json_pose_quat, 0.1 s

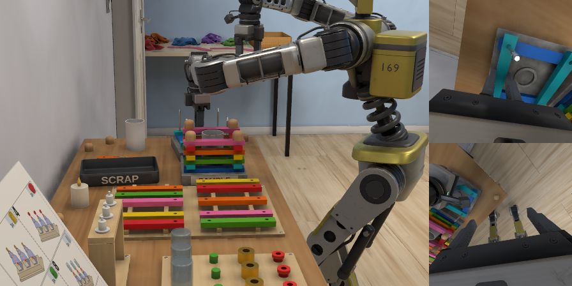R 402 -30 243, 0 0 -100, 0 -100 0, 110. L 489 126 49, 0 0 -100, -68 74 0, 21. Base. Camera -416 1614 509, 48 -83 -28, -87 -50 1
{"right": {"position": [0.402, -0.030, 0.243], "rotation": [0.000, -1.000, 0.000, 0.000], "gripper": 0.110}, "left": {"position": [0.489, 0.126, 0.049], "rotation": [0.000, -0.362, 0.932, 0.000], "gripper": 0.021}, "base": [0.000, 0.000, 0.000]}

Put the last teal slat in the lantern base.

{"left": {"position": [0.489, 0.126, 0.048], "gripper": 0.032}}
